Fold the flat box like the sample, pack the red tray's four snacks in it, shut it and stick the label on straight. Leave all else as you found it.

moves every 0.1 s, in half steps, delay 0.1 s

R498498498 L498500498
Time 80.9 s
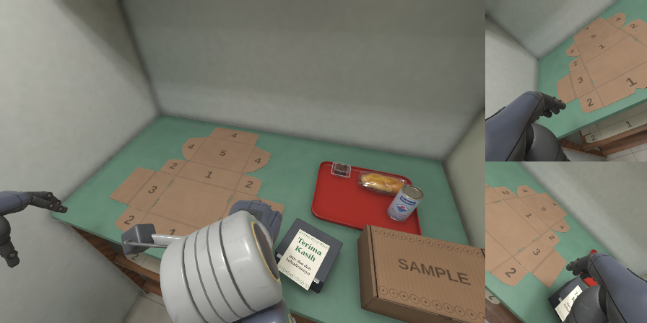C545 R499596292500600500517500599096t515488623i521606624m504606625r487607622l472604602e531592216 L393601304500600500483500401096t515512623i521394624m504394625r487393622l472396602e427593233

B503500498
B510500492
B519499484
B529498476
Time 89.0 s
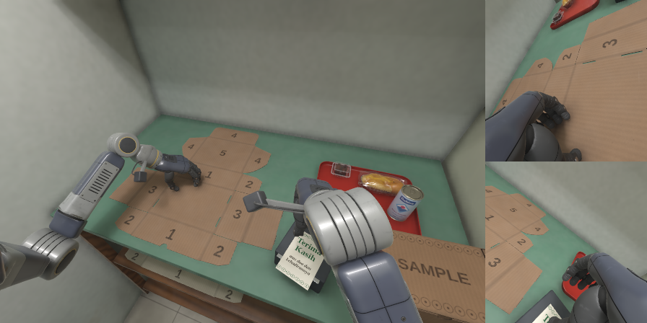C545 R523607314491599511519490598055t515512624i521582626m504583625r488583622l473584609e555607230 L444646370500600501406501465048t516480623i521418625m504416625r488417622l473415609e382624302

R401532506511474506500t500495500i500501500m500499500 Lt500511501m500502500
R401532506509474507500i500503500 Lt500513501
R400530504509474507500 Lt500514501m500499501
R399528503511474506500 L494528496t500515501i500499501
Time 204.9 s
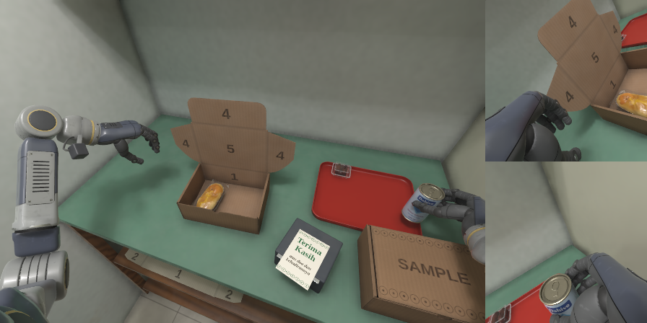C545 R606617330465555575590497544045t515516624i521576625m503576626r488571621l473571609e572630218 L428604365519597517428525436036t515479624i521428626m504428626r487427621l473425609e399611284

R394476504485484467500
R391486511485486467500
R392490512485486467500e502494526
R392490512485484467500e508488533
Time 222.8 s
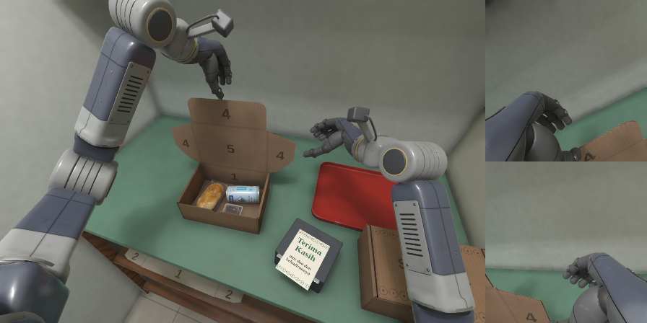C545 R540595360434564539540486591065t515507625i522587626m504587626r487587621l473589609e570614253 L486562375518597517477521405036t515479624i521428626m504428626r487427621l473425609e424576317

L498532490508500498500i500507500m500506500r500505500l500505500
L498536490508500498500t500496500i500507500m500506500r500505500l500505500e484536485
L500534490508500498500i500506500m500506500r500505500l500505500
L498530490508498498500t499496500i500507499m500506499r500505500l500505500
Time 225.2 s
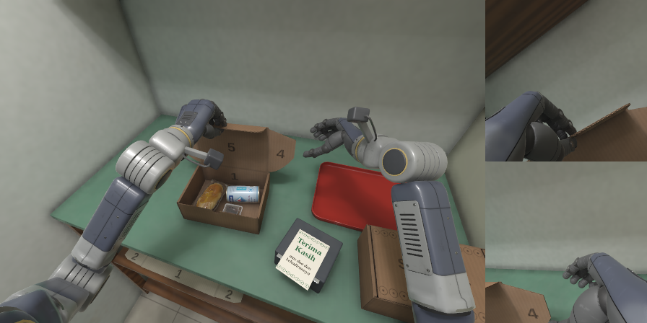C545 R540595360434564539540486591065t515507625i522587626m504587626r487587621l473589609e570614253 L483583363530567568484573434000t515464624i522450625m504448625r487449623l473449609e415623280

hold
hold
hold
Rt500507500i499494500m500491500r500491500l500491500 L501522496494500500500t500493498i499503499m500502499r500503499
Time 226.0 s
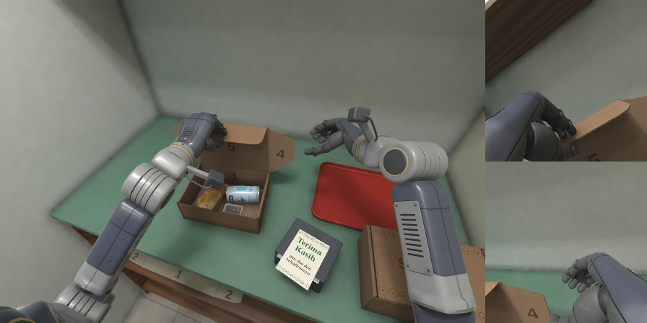C545 R540595360434564539540486591046t515516625i521578626m504576626r487576622l473577609e570614253 L483588361530566569484574435011t514471626i522448626m503443626r486444625l474448609e416627274

Rt500502500m500499500 L501542504t501499498i500488500m501496498r500491499l500490500
Ri500499500 L502542510t501507498i500482500m501488498r500486497l498482500
Rt500505499i500498499m500498499 L504538516t500511499m501485499r501486497l499487500
Rt500501500i500498500m500499500 L505536519t500506500m501490500r502490497l500490500
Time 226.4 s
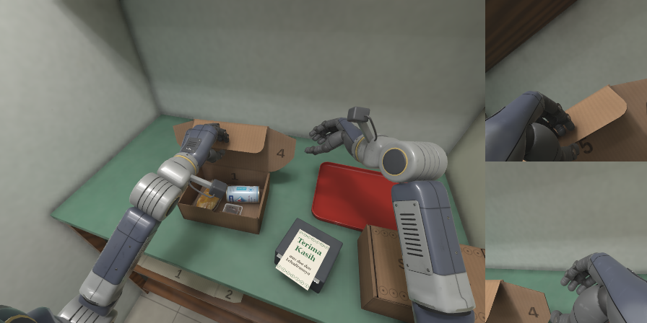C545 R540595360434564539540486591038t515520624i521573625m504573625r487573622l473575609e570614253 L483596362530568567483572433024t515474624i522436626m504435625r487433623l473436610e419630269

Rt500504500i500497500m500499500 L506534523t500499500i499497500m500496500r501497499l500494500e500500500
Rt499499500i500500501m500501500 L507528527m500499501r500501500l500496500
Rt500499500i500501500 L504522524m500500501r499502501
L494508493m500501501
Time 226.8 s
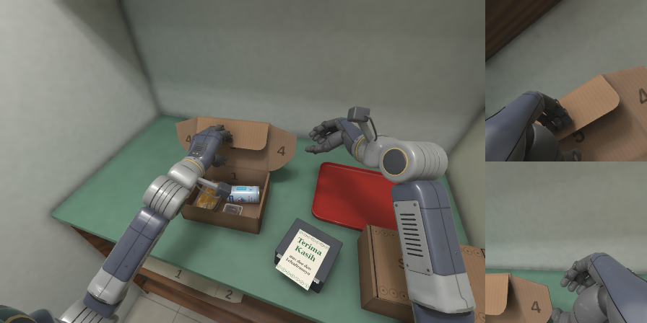C545 R540595360434564539540486591033t515523624i521571625m504572625r487573622l473575609e570614253 L484604367530569566484572433038t515479624i521428625m504424624r488425621l473425610e419631268

L480492462
L468484444498500499500m500502500r500501500
L461482442495502497500e487506456
L441482455481510490500m500502500e440480484
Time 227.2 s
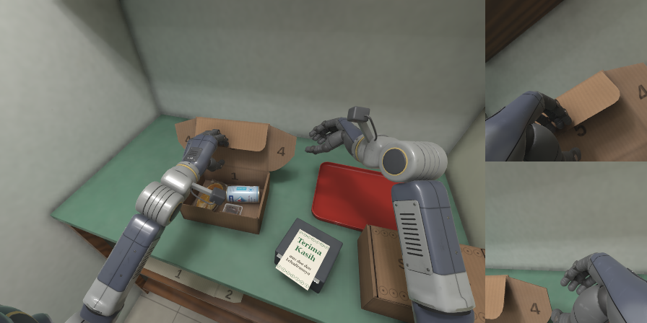C545 R540595360434564539540486591036t515522624i521572625m504573625r487573622l473575609e570614253 L481604361530569566484572432037t515479624i521428625m504426625r487426622l473425609e420633261

L423486472465516484500e401454508
L413490482458520482500e388438515
L411490491458520480500e409440514
L411486506459516477500e431444519
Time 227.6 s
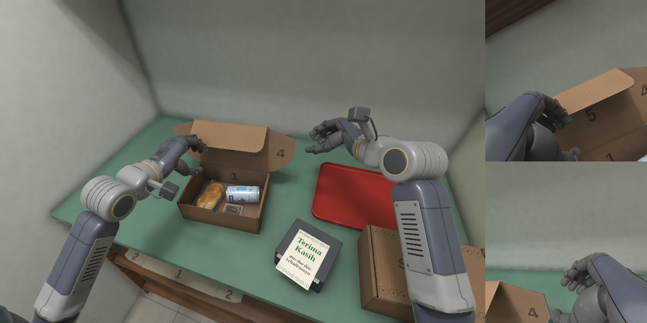C545 R540595360434564539540486591036t515522624i521572625m504573625r487573622l473575609e570614253 L463601354546578542483554418036t515479624i521428625m504428625r487427622l473425609e399622260

L414484526461510475500e445444528
L417484545465502474500e458448537
L423484556471496476500e472454544
L430486565474494478500e481456548
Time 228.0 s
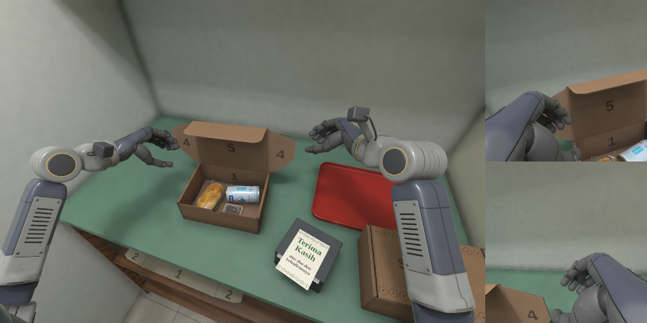C545 R540595360434564539540486591036t515522624i521572625m504573625r487573622l473575609e570614253 L447598359560577519485534407036t515479624i521428625m504428625r487427622l473425609e391613265

L435488570476494477500e487454555
L453492578481494480500e497454563
L476496584486496485500e508454572
L493496578491498490500
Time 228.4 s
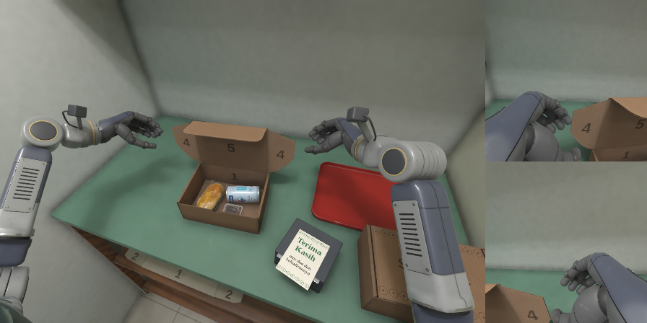C545 R540595360434564539540486591036t515522624i521572625m504573625r487573622l473575609e570614253 L433596375572569508493518402036t515479624i521428625m504428625r487427622l473425609e388603277

L503498563496500493500
L505500538
L503498512500498500500
L500498498
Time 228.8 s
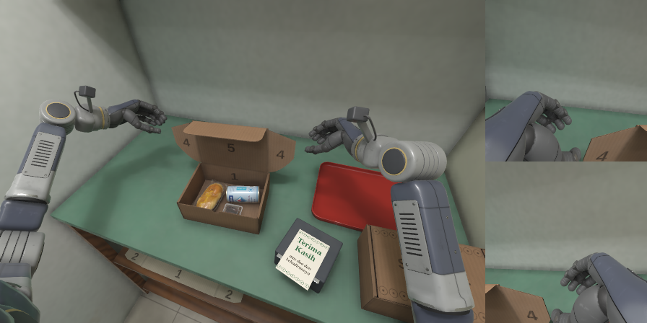C545 R540595360434564539540486591036t515522624i521572625m504573625r487573622l473575609e570614253 L433595389577564504493514401036t515479624i521428625m504428625r487427622l473425609e391597289

hold
Rr500499500 Li500501500m500501500r500501500
R492504500t500504500i500496500m500496500r500495500l500496500 L511504493t500496500i500505500m500505500r500505500l500504500
R474512504 L525510485
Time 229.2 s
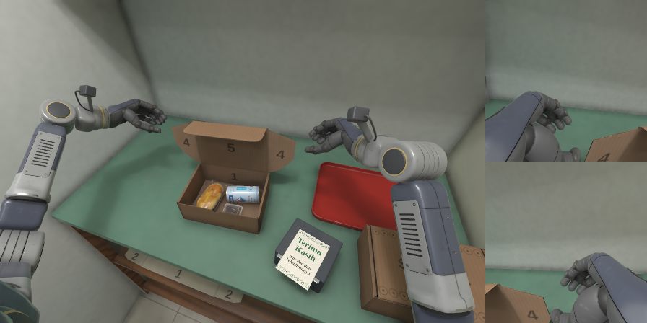C545 R540595360434564539540486591036t515522624i521572625m504573625r487573622l473575609e570614253 L433595389576564505494514401035t515478624i521428625m504428625r487428622l473425609e391597288

R462518505i500496500m500496500r500495500l500495500 L534514479i500505500m500505500r500505500l500504500
R460518506t500503500i500496500m500496500r500495500l500495500 L538518478t500497500i500505500m500505500r500505500l500505500
R462518505500500500500i500496500m500496500r500495500l500495500 L538516478t500497500i500505500m500505500r500505500
R467518506t499503500i500495500m500496500r500495500l500495500 L534516481t500497500i500505500m500505500r500505500l500505500e503514489
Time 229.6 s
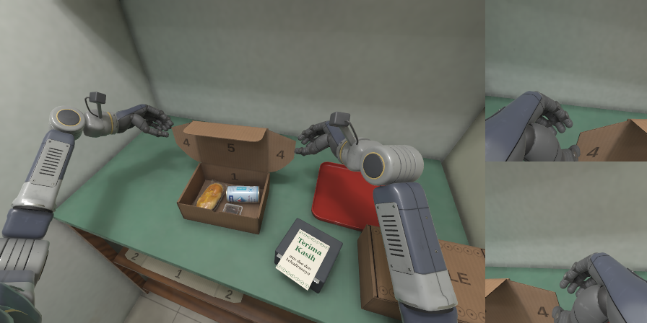C545 R533598362434564539540486591027t516526624i521567625m504568625r487566622l473569609e567615254 L439599386576564505495514401025t515474624i521434626m504434625r487434622l473430609e392601286

R476512504t499503500i500495500m500496500r500495500l500495500 L525510485t500497500i500505500m500505500r500505500l500505500
Rt500503500i500495500m500496500r500495500l500495500 Lt500497500i500506500m500505500r500505500l500506500
Rt500503500i500495500m500495500r500495500l500495500 Lt499496500i500506500m500505500r500505500l500506500
Rt500503500i500495500m500495500r500495500l500495500 Lt499496500i500506500m500505500r500505500l500506500
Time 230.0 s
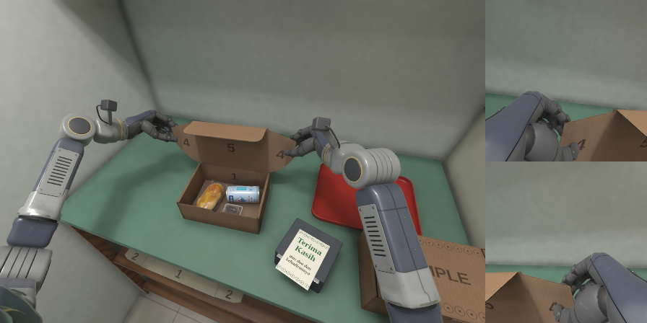C545 R527601363434564539540486591017t515529624i521561625m504562625r487560622l473563609e564616254 L444601383576565505494514401015t516471624i521441626m504441625r487440622l473437610e393604284

Rt500504500i500495500m500495500r500495500l500495500 Lt500496500i500506500m500505500r500505500l500506500
Rt500504500i500495500m500495500r500495500l500495500 Lt500496501i500505500m500505500r500505500l500506500
Rt500504500i500495500m500495500r500496500l500495500 Lt500496500r500504500
Rt500504500i500495500m500495500 Lt500495500m500503500
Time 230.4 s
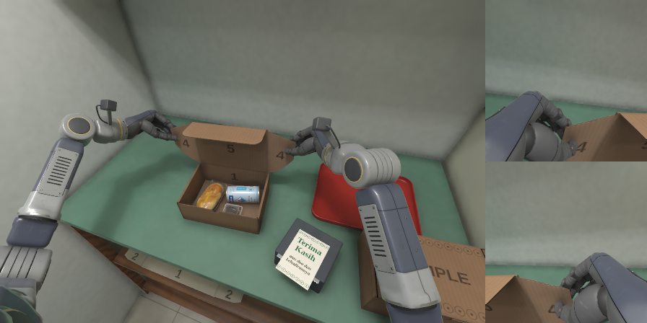C545 R528601363434564539540486591007t515533624i521555626m504556625r487554622l473556609e564616254 L444601383576564505494514401004t515466624i521447626m504447626r487447622l473445610e393604284

Rt500504500m500496500 Lt500494500
Rt500504500 Lt500495498i500505498m500502499r500505500l500505500
R495498489500508502500t500504499i500496498r500495500l500496500 L501500485500490498500t501488495i499510496m500504497
R489500472501524504500t501512496i499492497m501497498 L501500469499476496500t502481492i499513495m500506496
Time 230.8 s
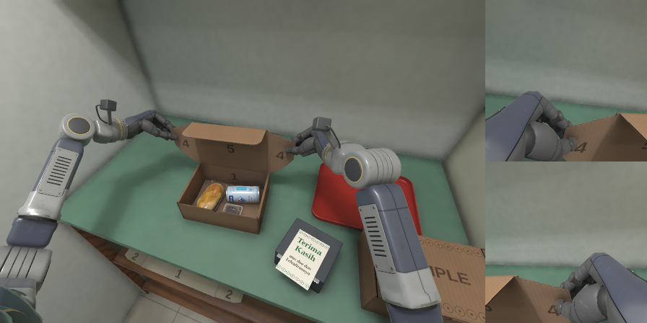C545 R528601363434564539540486591000t515536625i521551626m504552626r487551622l473553609e564616254 L444601383576564505494514401000t515463625i521449626m504449626r487450622l473448610e393604284

R477500456501540504500t502519492i499489495m501495497r501496499 L504500451497462497500t502479492i499512495
R463498451500550506500t502520491i499488495r501496498 L512498441497450495500i499513495
R452496454502554510500t503520492m500494497 L526498440498446492500m501506497
R443496463504556509500i498486494e440510507 L541498442500444492500i497514494
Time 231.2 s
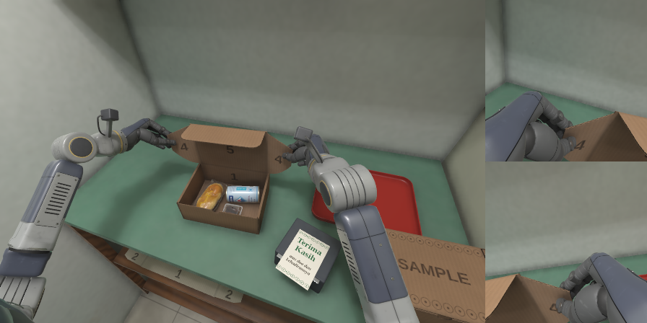C545 R523601355448562559568488573000t515539623i522551626m504550624r487547621l473549609e553624248 L444601374573562529528511405000t516461624i524450626m504450624r487453622l473451610e394616268

R440498476502556508500m500496498r500499500e440492525 L550498453500446492500m500503499
R439496486502552508500t500520492m500499500r500499500e437476538 L554496462500450492500
R437496497503540505500 L557496471499462494500t497478491i492515493m500501499
R439496505503524503500t497521492m500499500 L559496479500476498500
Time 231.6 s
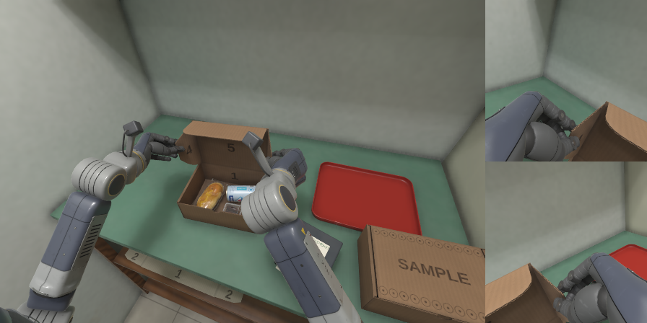C545 R514601351470559575590492543000t519537624i524552626m504547623r488545621l473549609e543622253 L452601366561558554561508421000t520464625i528449626m504454623r487454622l473451610e405624266

R450502496506510500500 L546504478506490499500
R463512476512498499500 L529516466512502497500
R472522462514492497500t493520492m501497498 L516524457514508497500e546542412
R477528458516492496500 L512528456514510499500t495478492i491521492
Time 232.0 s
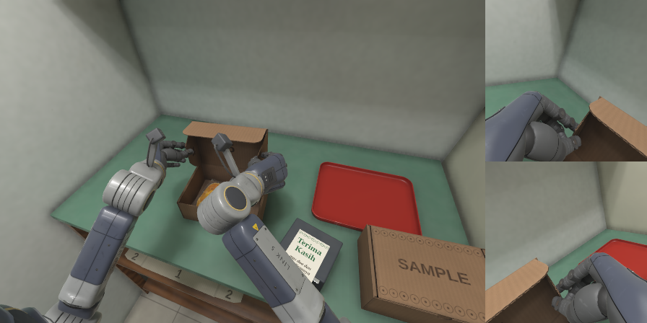C545 R507602351482555582596491527000t521537624i525557628m504548624r488544621l473549609e537620255 L456603362553555565573509433000t522464625i529445627m504455622r487454622l473451610e414630263

R479528466514492497500 L511534462512510499500e619540392
R484526477510492498500 L508528475510508498500e661524410
R489522482510492498500 L505518486510508498500i500519493m500503499e681500442
R491522482508494498500 L501518487510506498500t496479491e678476460
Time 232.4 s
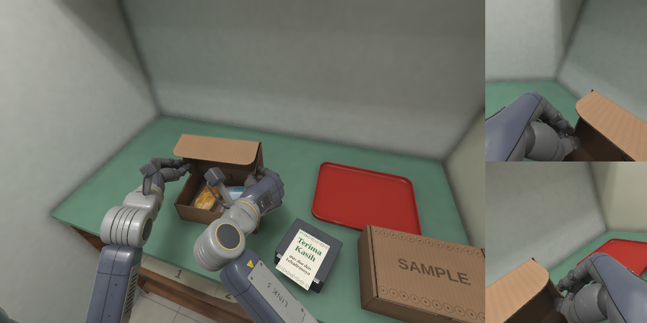C545 R505607344483547587595485527000t518538624i526556627m505549624r488544621l473549609e539627247 L456608355555547569572514432000t519464625i517446626m504452623r487454622l473451610e440638241

R494528477507494496500t497519492i494480492 L496526483510504498500e620468460
R496532476509494496500 L493530481510504498500e556476459
R496524483 L496522484506504499500t496478491m501504499e516490473
Ri496480491m500495497
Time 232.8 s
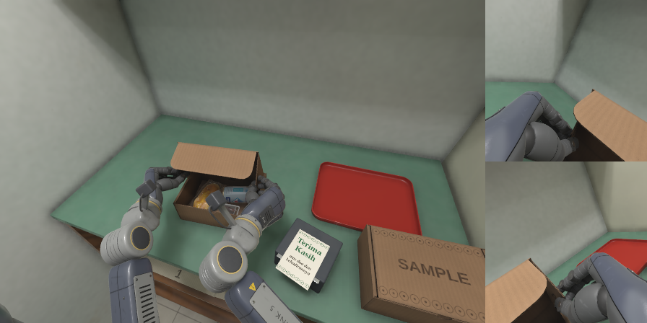C545 R506612339482539590594481527000t517538624i523554627m505549624r488544621l473549609e541631238 L453613352556540572572519433000t517464625i516447626m504452623r487454622l473451610e468632230

L506502499
hold
Rt498517494i502486495m500497499 Lt497484494i503513495m500504498
Rt497514495i503488496r500501500 L505500497t499494498i501504499m500501499
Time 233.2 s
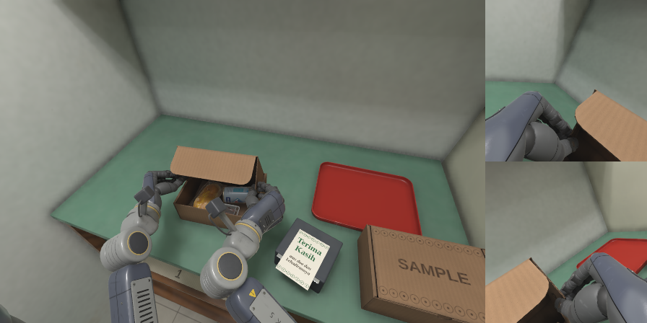C545 R505613339482539590594481527000t516538624i517552626m505549624r488544621l473549609e541631238 L453613351556540572572519433000t517464625i516448626m505452624r487454622l473451610e468632230

Rt497511496i501488496 L505498497t500501500i499499500m500499500r500499500l500499500
Rt494509497i498488496 L505498497t499502500i499498501m500497501r500497500l500498500
Rt493508497i499489496m500499499 L500498494t500502500i498495501m500496501r500496500l500496500
Ri500491497 L487492481t500503499i498495500m500495500r500495500l499495500
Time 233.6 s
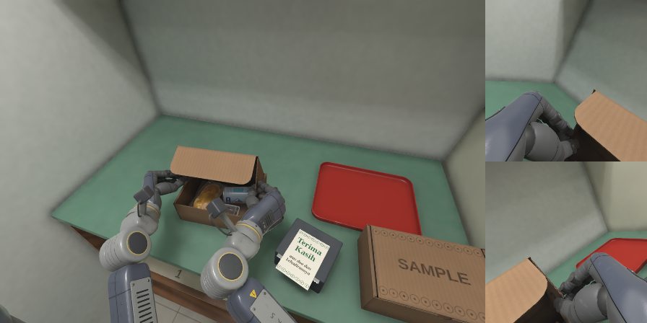C545 R506613339482540590594481527000t517537625i520552626m505548624r488545621l473549609e541631238 L453613351557540572571519433004t517468625i516446626m504451624r487452622l473450610e467632230

Rt495509497 L474482469500502502500t499510499i500485498m500489500r500484500l499485500
Rt496509497m500502501 L468474473496508509500t498517499i500481498m500479501r499473501l500478500
Ri499493497 L467468483494518516500t498522500i503478499m500479501r500473500l500473500
L470466497489526523500t499515500i502482500m500479500r501484500l500483500
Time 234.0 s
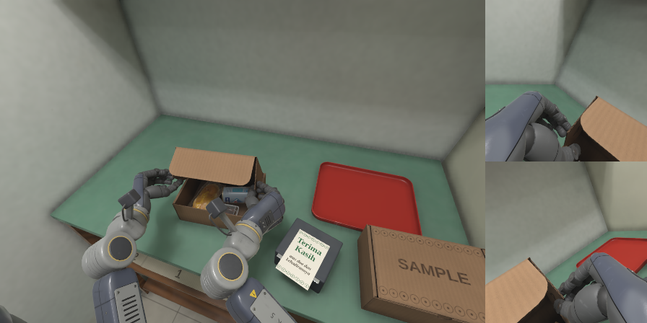C545 R505613339481540590594481528000t517536625i521551626m505548623r488545621l473549609e541631238 L449610346558542570569520430027t516477624i516433625m504437625r487435622l472435610e465633230

Rr500501501 L477468506486530528500t500507500m500487500r501490499l501490499
Rt496509497 L478470512487530530500t500501500i503496500l500494499e336500578
Ri500494498 L479464515485534532500e341476589
Rt496509497 L483458516486538534500e345450596
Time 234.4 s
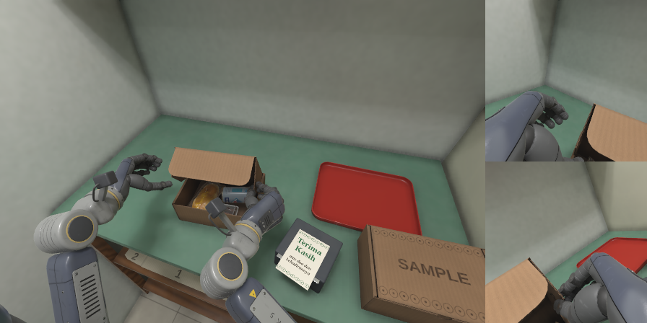C545 R505613339481540590594481528000t517535625i521551626m505549624r488546622l473549609e541631238 L443603347561563549544525414060t515491624i520416625m504416625r488416622l473415609e425636251

L486456518485540539500
L492458518486542543500
L521460517490542544500
L551466516495540547500
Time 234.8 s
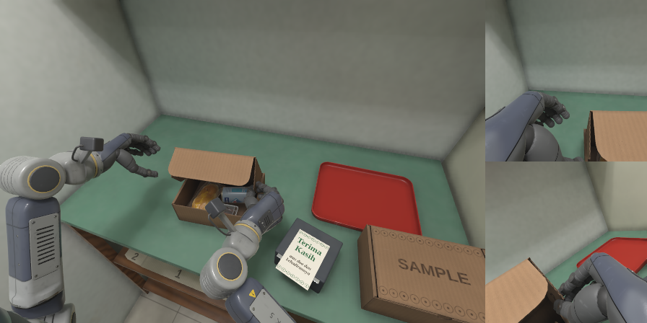C545 R505613339481540590594481528000t517535625i521551626m505549624r488546622l473549609e541631238 L440596350552582526512523403060t515491624i521416625m504416625r488415622l472413609e402623267

L581474517499538548500
L597480517501536545500
L597486515502534543500e512420588
L585492512501532539500
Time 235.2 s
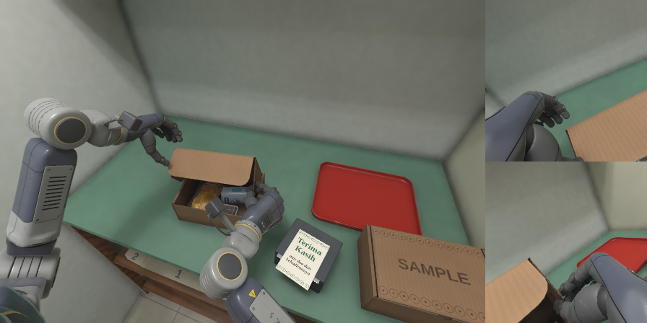C545 R505613339481540590594481528000t517535625i521551626m505549624r488546622l473549609e541631238 L455591354525596511475518405060t515491624i521416625m504416625r488415622l472413609e396604288

L559510506495522530500
L533528502490512519500
L515538501488506511500
L506542499486502510500
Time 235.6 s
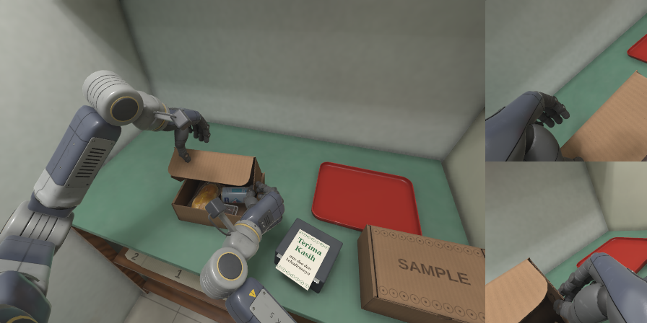C545 R505613339481540590594481528000t517535625i521551626m505549624r488546622l473549609e541631238 L468593356503600505455506411060t515491624i521416625m504416625r488415622l472413609e401593300

L503544497485500508500
L501540498489500505500
Ri500495498 L501524498493500504500
hold
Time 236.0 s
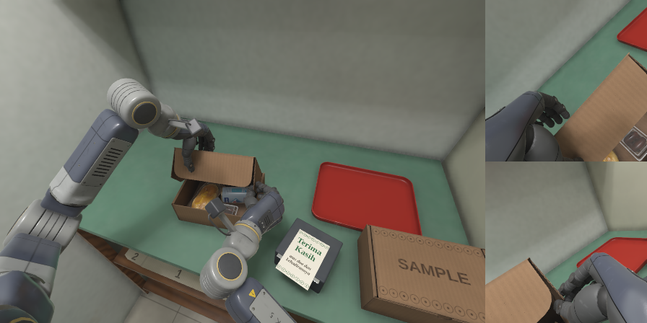C545 R505613339481540590594481528000t517535625i521551626m505549624r488546622l473549609e541631238 L468603356497600495454494411060t515491624i521416625m504416625r488415622l472413609e403594301

Lt500499500
hold
Rt497507498i499497499
Rt499502499i500499500
R501498496t500499500i500501500m500501500r500501500l500501500
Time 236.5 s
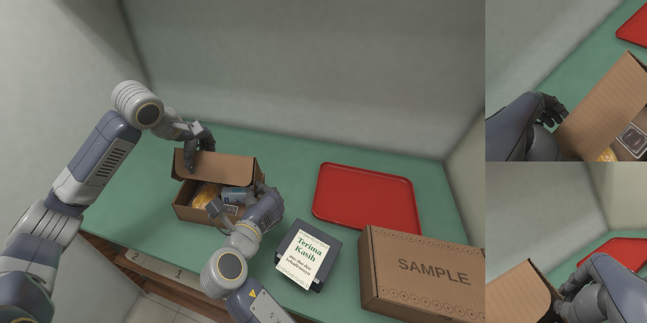C545 R505613339481540590594481528001t517534625i521551626m505549624r488546622l473549609e541631238 L468604356496600493455493411060t515491624i521416625m504416625r488415622l472413609e404594301

Rt500498500i500502501m500503500r500503500l500503500 Li500500501
R502494491t499497500i500503501m500504500r500504500l500504500
R508488473t499496500i500505501m500505500r500505500l500505500 Lt500498500
R516482457t499490500i500518500m500514501r500516500l500516500 Li500501500
R523476453493496496500t499482499i500522499m500521501r500527501l499522500
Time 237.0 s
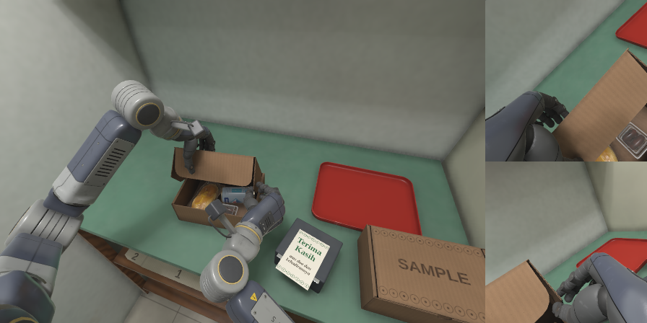C545 R505612336481540589594481529008t517530625i521553626m505553624r488550621l473553609e542632236 L468604356497600493455493411060t515491624i521415626m504416625r488415622l472413609e404594301

R532474455483488490500t499485499i500519499m500518501r500521500l499516500 Li500501499
R544474462471480482500t499494499i500511499m500511500l500511500
R550472471459476477500t499502500r500504499l500506500 Li500502499
R548470486454480474500i500501499r500502500
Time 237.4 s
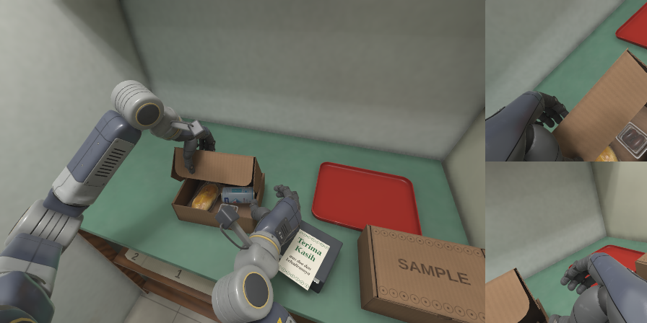C545 R512608327477553581589479539046t516514624i521575626m504574625r488575622l472575610e544634230 L468604355496600493455493411060t515490624i521415625m504416625r488415622l472413609e404594301

R542470502454486474500 L499502494502500500500
R531476509459492477500 L491512482513500493500t501499500
R523482509471496483500e509460568 L484524467524500488500i500502501e470560435
R511488501485498491500 L481534457531500484500e472582406
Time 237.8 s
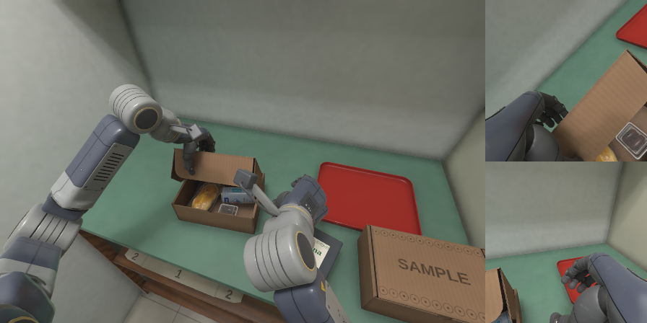C545 R521603325481580556580480556044t515517625i521576625m504576625r488577622l472578610e546627245 L468605354499600497454497411059t515490624i521416625m504416625r488415622l472413609e402598298

R505494497495500497500 L485538456537500483500e489600381
L490542461539500482500t499499500e515606360
R502500500 L494544467536500481500i500504500
L496540474533500484500
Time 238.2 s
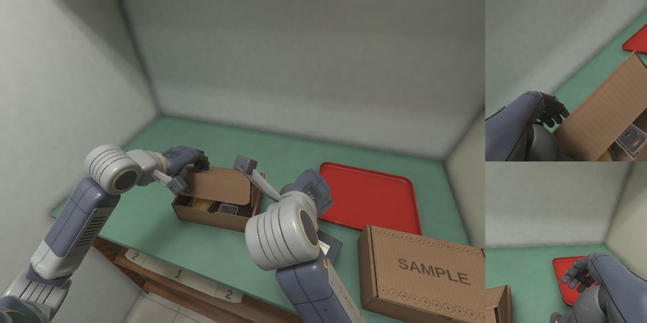C545 R523601326484585550579481558044t515517625i521576625m504576625r488577622l472578610e547624250 L464613347512596524456527414060t516490624i521414626m504416625r488415622l472413609e400618272

R501500498 L497534480528500487500i500505500e606572371
L501518487517500492500e586542423
L501504496505500497500
Li500504500
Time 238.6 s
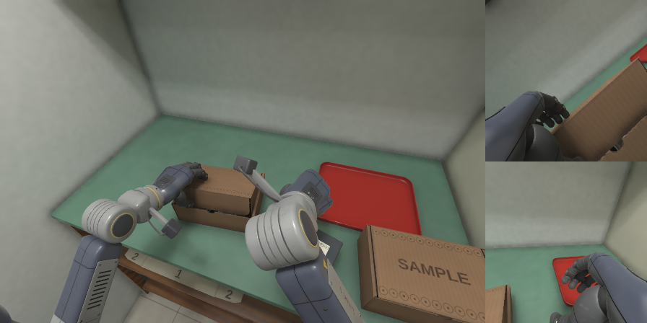C545 R523602326484585550579481558044t515517625i521576625m504576625r488577622l472578610e547624250 L464620344522587543461548422060t515490624i521416626m504416625r488415622l472413609e418634245

Lt500500501
Li500503500
R497500486501500498500 L500500494496500501500t500506500i500495500m500493500r500494500l501497500
R489500464500498490500 L497500488489500507500t500516499i500485500m500486500r500487500l500490497
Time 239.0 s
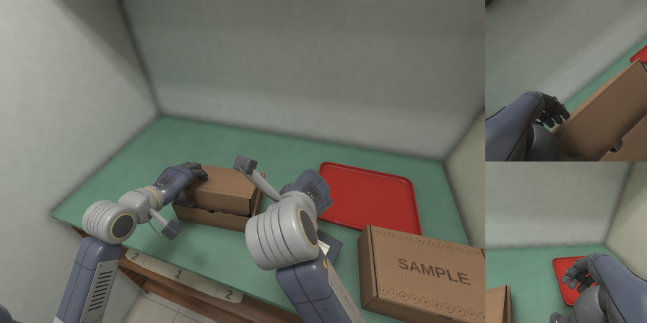C545 R523602326484585550579480558044t515517625i521576625m504576625r488577622l472578610e547624250 L464620344522588543460548422060t515491625i521417626m504416625r488415622l472413609e418634245

R480502437497496480500 L496500483482500511500t500517498i500484499r500487500
R472504414497496472500 L495500481482500509500t500509499i500488499m500493500l499493497
R468504403498496467500e467522467 L493504481482500509500t500501500i500497500l500497499
R466504397498496467500e435536438 L495506479482500509500t500498501i500501501
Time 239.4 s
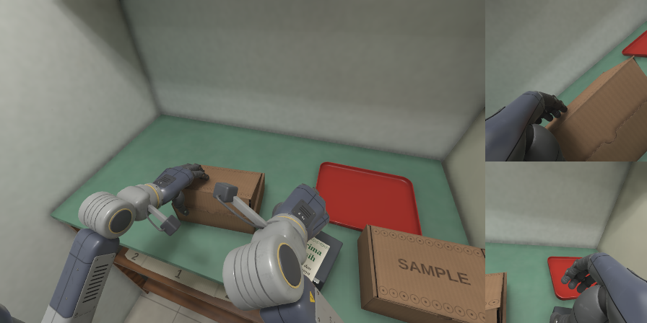C545 R519602313495587549574471560044t515517625i521576625m504576625r488577622l472578610e545626247 L463620341517593533458537417091t515507624i521400625m504402625r488401622l472403606e412631251

R467506399496494468500e426538417 L495510479483500508500i500504501l500499500
R472506406497496470500e440530416 L496514483483500508500
R476506413497496472500e455522420 L499518486483500508500i500504500
R479512423499496471500e475518424 L499520488485500508500
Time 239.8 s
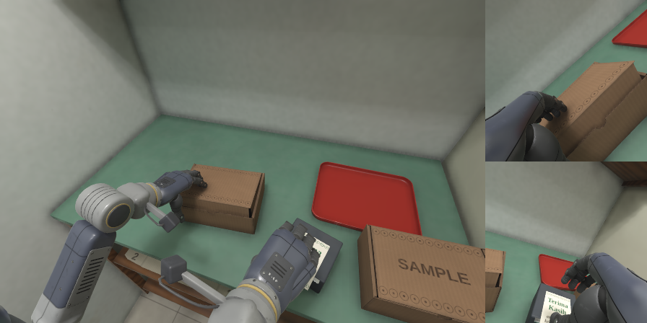C545 R512603290515586548562454564044t515517625i521576625m504576625r488577622l472578610e529634227 L461623336510598519456521413090t515505625i521401626m504401625r488401622l472402606e406628258

R480516429501498471500e495514429 L500518490487500507500m500502500
R484522434503498472500e512512433 L500516490489500507500
R497548462513498470500e557514432 L500512492493500504500i500499500
R514576497523500469500 L501502496
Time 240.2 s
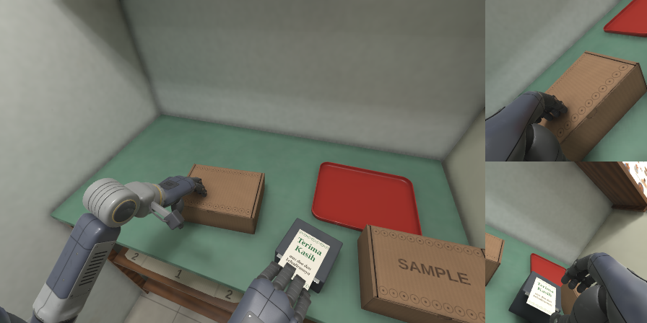C545 R508607276530582549551443564044t515517625i521576625m504576625r488577622l472578610e530637216 L461627334505599511455512411088t515505625i521403625m504401625r488401622l472402606e405627260

R520578516523500478500 L502478500i500499500
R519560520519500485500 L499454504498502500500m501504501
R511532512511500493500 L485446524497516503500m500501500
R503510503 L469450549497532505500m500499500
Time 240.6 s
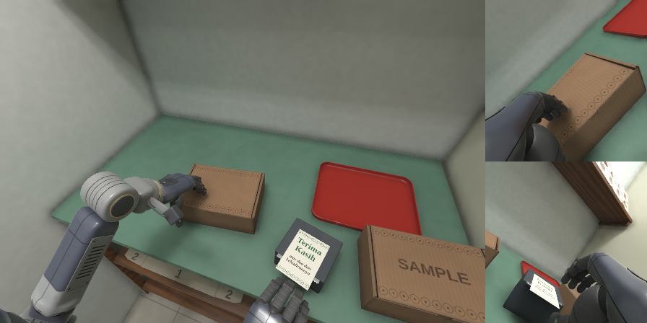C545 R512621279544566561538424553044t515517625i521576625m504576625r488577622l472578610e546638204 L461623334505599509455510411088t515505625i521402625m504403625r488401622l472402606e403623265

R500500498500500500500 L459458566495544505500
L454468573495548505500
L455474575495548503500
L458476570495546503500
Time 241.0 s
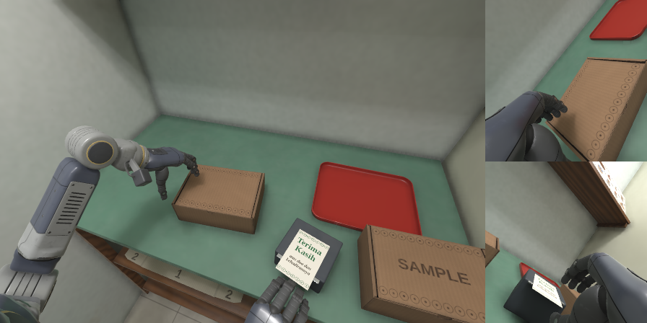C545 R513623279545564562537423552044t515517625i521576625m504576625r488577622l472578610e547638203 L452614348502600504430504429088t515505625i521402625m504402625r488401622l472402606e394609280

R501500498 L467480558497538505500
L475486541499528502500
L484492520499516502500
hold
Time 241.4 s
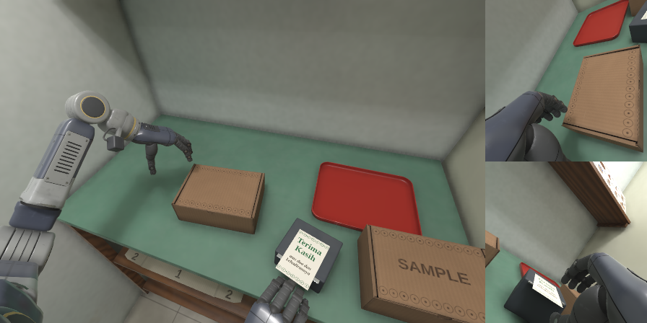C545 R513623279545564562537423552044t515517625i521576625m504576625r488577622l472578610e547638203 L444609362500600500411500454088t515505625i521402625m504402625r488401622l472402606e394596292

L501498498
hold
hold
hold
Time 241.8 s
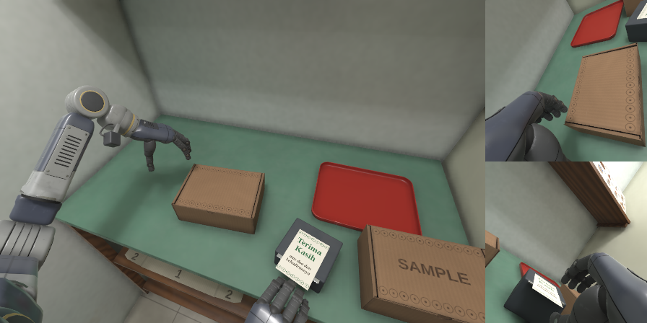C545 R513623279545564562537423552044t515517625i521576625m504576625r488577622l472578610e547638203 L444609362500600500411500455088t515505625i521402625m504402625r488401622l472402606e394596292

hold
R502498500
hold
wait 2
R512518516t500506500i500496500m500496500r500495500l500497500 Lt500494500i500508500m500507500r500508500l500507503
